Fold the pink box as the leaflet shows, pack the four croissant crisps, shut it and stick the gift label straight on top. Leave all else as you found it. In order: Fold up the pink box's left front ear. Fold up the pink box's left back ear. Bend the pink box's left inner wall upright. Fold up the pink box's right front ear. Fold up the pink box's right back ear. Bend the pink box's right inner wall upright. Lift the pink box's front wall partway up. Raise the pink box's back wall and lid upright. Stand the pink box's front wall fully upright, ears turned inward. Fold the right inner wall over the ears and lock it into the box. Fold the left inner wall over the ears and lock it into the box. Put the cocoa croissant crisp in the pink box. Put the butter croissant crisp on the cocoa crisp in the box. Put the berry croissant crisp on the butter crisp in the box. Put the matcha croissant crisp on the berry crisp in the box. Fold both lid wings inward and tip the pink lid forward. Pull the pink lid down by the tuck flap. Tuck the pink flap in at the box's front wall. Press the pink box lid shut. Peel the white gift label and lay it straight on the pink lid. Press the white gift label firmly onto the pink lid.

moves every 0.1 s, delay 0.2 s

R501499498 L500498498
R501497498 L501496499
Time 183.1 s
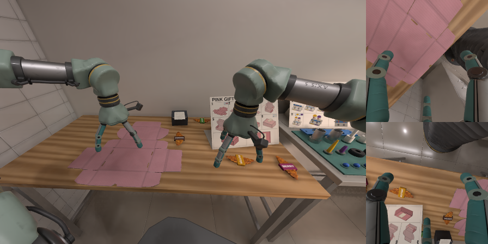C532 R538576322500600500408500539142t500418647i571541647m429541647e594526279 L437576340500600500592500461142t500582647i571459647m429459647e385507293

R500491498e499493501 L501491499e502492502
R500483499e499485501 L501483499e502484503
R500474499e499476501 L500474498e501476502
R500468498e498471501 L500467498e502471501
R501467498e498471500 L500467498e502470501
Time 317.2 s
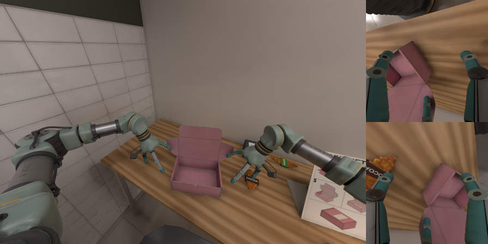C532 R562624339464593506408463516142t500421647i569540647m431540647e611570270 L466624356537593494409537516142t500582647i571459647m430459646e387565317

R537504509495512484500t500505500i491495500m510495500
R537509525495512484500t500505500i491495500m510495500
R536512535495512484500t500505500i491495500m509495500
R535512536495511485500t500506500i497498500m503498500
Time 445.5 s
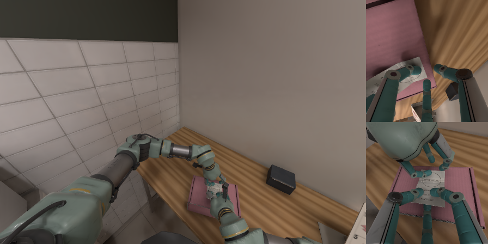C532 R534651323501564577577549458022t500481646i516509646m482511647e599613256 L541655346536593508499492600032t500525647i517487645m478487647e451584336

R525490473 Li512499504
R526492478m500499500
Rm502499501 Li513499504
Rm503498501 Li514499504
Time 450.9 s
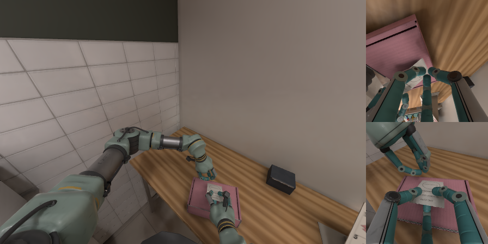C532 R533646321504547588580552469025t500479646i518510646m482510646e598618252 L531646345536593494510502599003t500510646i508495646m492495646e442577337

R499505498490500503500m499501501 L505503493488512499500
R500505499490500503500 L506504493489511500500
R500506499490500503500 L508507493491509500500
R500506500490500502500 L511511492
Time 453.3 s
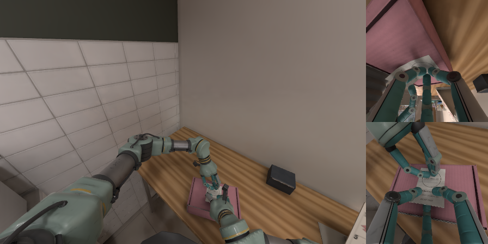C532 R533652320499568574576549456026t500479646i518510646m482510647e599614255 L536655337532588466531524592005t500511648i509495647m492495647e452584335

R500499499 L497506499
L497507502
L496507502i502500500
L496507501t500502501
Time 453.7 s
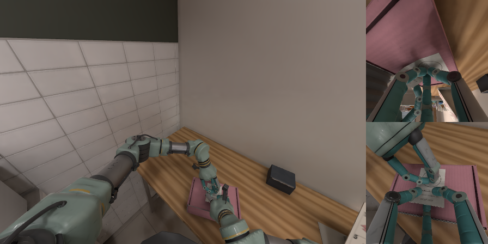C532 R533652320499568574576549456026t500479646i518510646m482510647e599614255 L535656334533588466531524592003t500510646i507495647m492495647e450585335

hold
Rm501501500 Lt500504502i504501501
Lt500505503i505501502
Lt500506503
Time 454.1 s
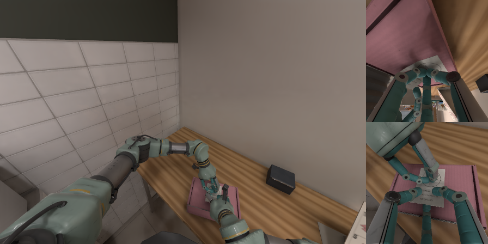C532 R533652321499567574576549456026t500479646i518510646m481510647e599614256 L535656335533588466532523592001t500507645i506494646m491495647e450586336

Lt500507504i505502502
R500499500497500500500 Lt500508504i506502502
R500499501491500502500
R500500502486500503500 Lt500509504i506502502
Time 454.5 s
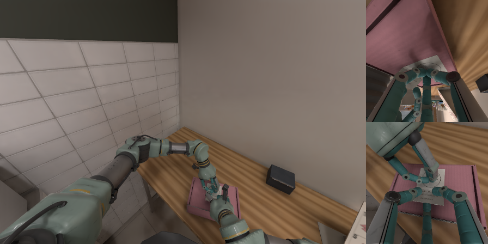C532 R533652321499568574576549456025t500479646i518510646m482511647e599614256 L535656335533588466532523592001t500507645i507494646m491495647e450586336

R500500502483500505500 Lt500509504i506502502
R499500502483500505500 Lt500510504i507502502
R499500502483500505500 Lt500510505
R499499501485500504500 Lt500511505i507501503
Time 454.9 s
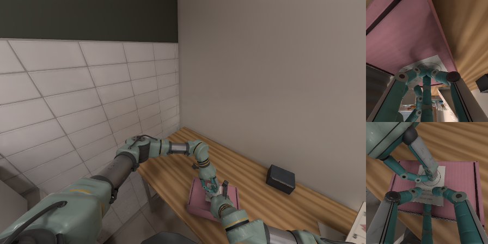C532 R533652321497576565574545450025t500479646i518510646m482511647e600610259 L535656335533588466532523592001t500507645i507495646m491495647e450586336

R499500499489500503500 Lt500511505i508501503
R499499496 Lt500512505
R499499496496500501500
R499499496 Lt500513505i508501503
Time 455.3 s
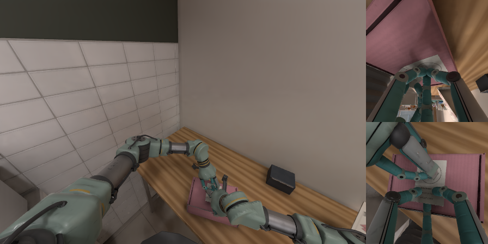C532 R533653321493586550572539443025t500479646i518510646m482511647e601604263 L535656335533588466532524592002t500508645i507495646m491495647e450586336

hold
Li509500503
Lt500513506
Lt500514506
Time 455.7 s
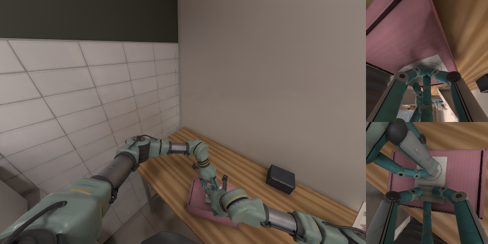C532 R533653320492588547571538441025t500479646i518510646m482511647e601604264 L535656335533588466532524592002t500508645i508496646m491495647e450586336

Li509499504
hold
Lt500515506
hold
R500499501
Lt500515506i509498504
Lt500516506
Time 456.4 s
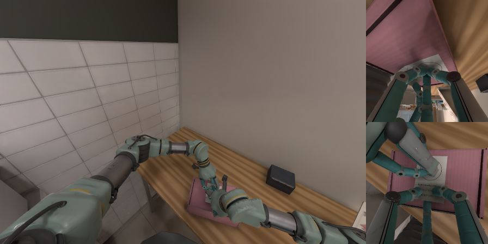C532 R533653320492588547572538441025t500479646i518510646m482511647e601604264 L535656335533588466532524592002t500509646i508496646m492495647e450585336

hold
Li510497504
hold
R499499499
R498499496 Li510496504
R497499492
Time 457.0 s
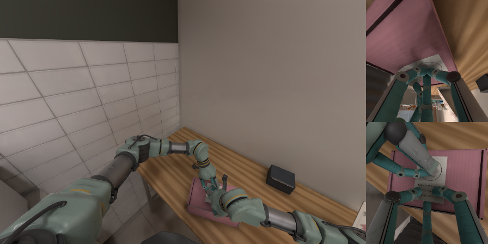C532 R533653320492588547571538441025t500479646i518510646m482511647e601604264 L535656335533588466532524592002t500509646i508496646m492495647e450585336

R497497488
R496495486 Lt500516505i510495504
R497495488500499500500
hold
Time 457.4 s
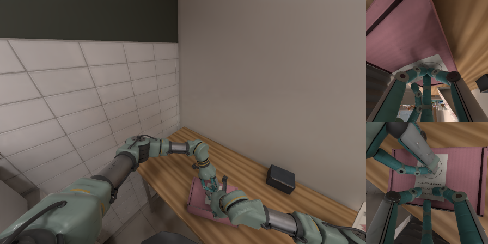C532 R532653318492588547571538441025t500479646i518510646m482511647e601604264 L535656335533588466532524592002t500509646i508496646m492495647e450585336

Li511495504
hold
Li511494504
Lt500514506
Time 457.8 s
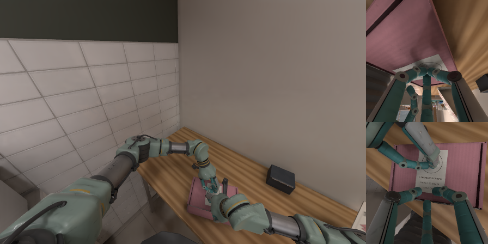C532 R531652315492588547572538442025t500479646i518510646m482511647e602604263 L535656335533588466532524592003t500510646i509496646m492495647e450585336

R504492496t500491500i508504500m493504500 L498504499
R513480488t500483500i515508500m485508500 L500500497
R527472482i514508500 L501496495
R541475482 L501494494i508496504
R551481484 L500495492t500510503
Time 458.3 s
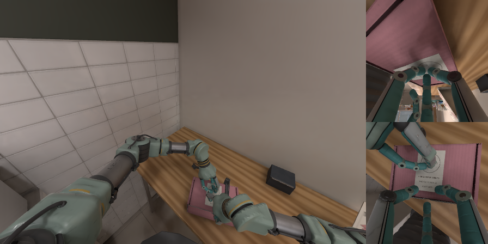C532 R534649313492588547572538442046t500468647i527515647m474515647e603602263 L535655335533588466531524592007t500512647i511493647m492495647e450585336

R556486486t500499500 L498497488t500505502i502499502
R557486487 L497500487t500501500i495503498
R556487487e537479449 L496504490t500497499i492504496
R556486488e533479448 L495507496t500495498i492504496
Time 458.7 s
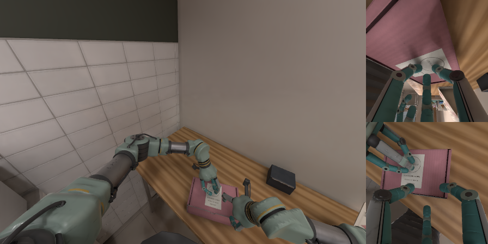C532 R550642307492588547572538442059t500462646i533519647m467519647e616594252 L535654332532588466531524592018t500521651i518490651m492495647e449584335

R556487488 L495509499t500495499
R546489490 L495510499t500494498
R528493494 Lt500497499
L497504496t500498499
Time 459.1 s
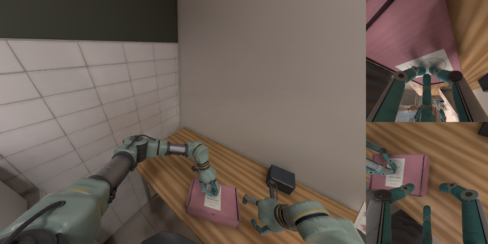C532 R569638303492588547572538442060t500462646i533519647m467519647e628587235 L534655331533588467532523592007t500513648i510494647m492495647e448585336

L499495495t500501501
L498492488
L496492478t500501501
L494496477
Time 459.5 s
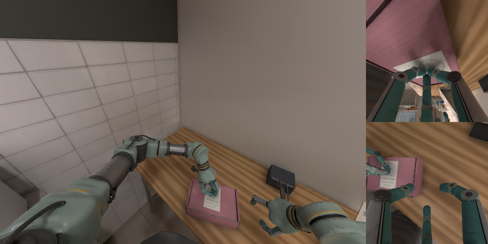C532 R574637303491588547572538442060t500462646i533519647m467519647e631584228 L534656331533588467531523592004t500510646i509495646m492495647e447586336

L493502483
L494506493
L496508499
L497507501
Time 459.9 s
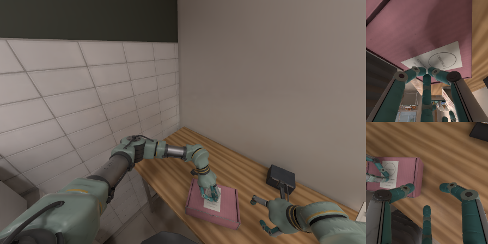C532 R574637302492588547572538442060t500462646i533519647m467519647e631584228 L532655324532588466531524592004t500510647i509495646m492495647e445585336

L497505500
L498500497t500502501
L499494494t500503501
L499491490
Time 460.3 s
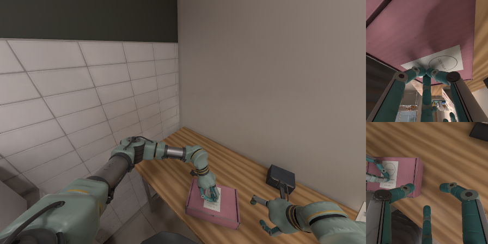C532 R574637303492588547572538442060t500462646i533519647m467519647e631584228 L532656324533588466531523592002t500508646i508494646m492495647e444586335

L498491485t500503501
R499498499 L496496485t500501500
L495502490t500499500
L495507496t500499500
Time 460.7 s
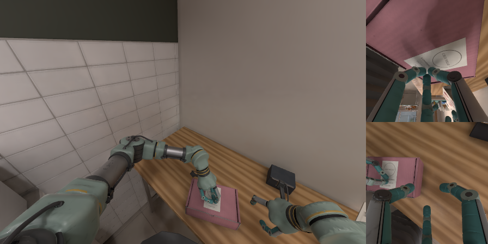C532 R574637302492588547572538442060t500462646i533519647m467519647e631584228 L532654321532588466531524592005t500511647i509495646m492495647e444586335

L496508500
L497507501
L497504500
L498500498
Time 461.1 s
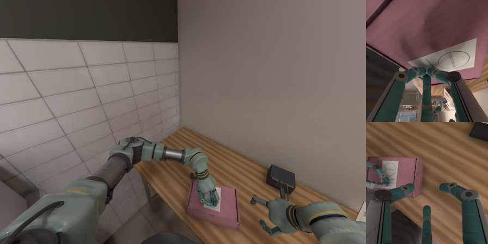C532 R574637303492588547572538442060t500462646i533519647m467519647e631584228 L531656320532588466531524592004t500509646i509495646m492495647e443587335

L499493495
L500490494t500503502
L501490495
Lt500501500
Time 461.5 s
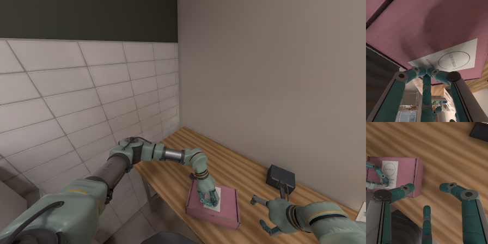C532 R574637303492588547572538442060t500462646i533519647m467519647e631584228 L530656319532588466531524592004t500509646i509495646m492495647e443587335

Lt500500499
Lt500499499
hold
hold
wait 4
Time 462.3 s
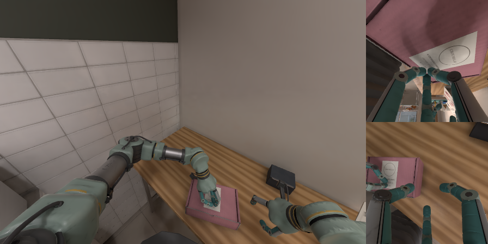C532 R574637302492588547572538442060t500462646i533519647m467519647e631584228 L531654318532588466531524592004t500510646i509495646m492495647e443586335

L493482500t500509500i508496500m492496499
L484467501t500517500i515492500m485492499
L467461505t500524500i521488500m479488500
R498498499 L452467506t500521500i519489500m481489500
L441475508t500513500
L438477508i506496500
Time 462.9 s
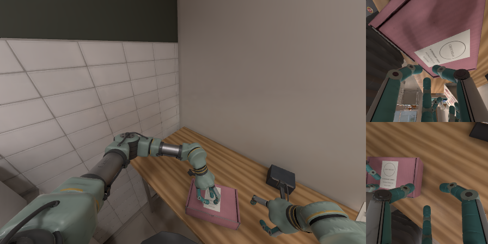C532 R574637302492588547572538442060t500462646i533519647m467519647e631583228 L527646319532588467531523592032t500525646i520488646m480488646e438581336

L437478509
R499499499 L438478509
L438479509
L442480507e452479480
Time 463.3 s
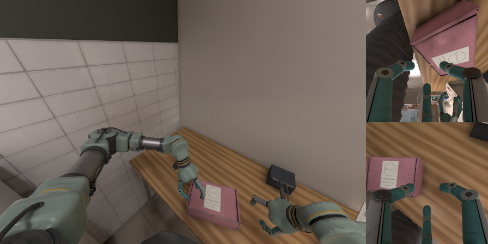C532 R574637302492588547572538442060t500462646i533519647m467519647e631584228 L507638322533588467531523592059t500538646i532481646m468481646e419575334

L459485505
L478491502
hold
hold
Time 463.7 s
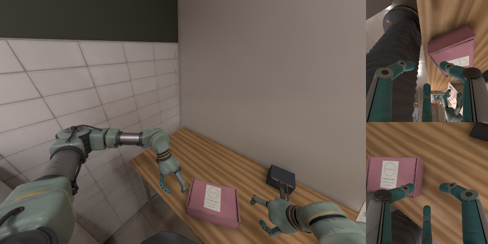C532 R574637302492588547572538442060t500462646i533519647m467519647e632584228 L488632326533588467531523592060t500538646i532481646m467481646e401568327

hold
hold
L500499498
L502500498501499501500t500496500i497502500m503502500
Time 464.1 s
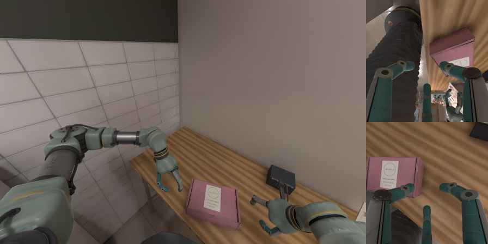C532 R574637303492588547572538442060t500462646i533519647m467519647e631584228 L486632326532588466531524592060t500538646i532481646m467481646e400567327

L517506497504496505500t500488500i490506500m510506500
L535513495507491510500
L550518493510488514500t500497499i497502499m503502499
L555520492512487516500t500487495i484510493m516509493
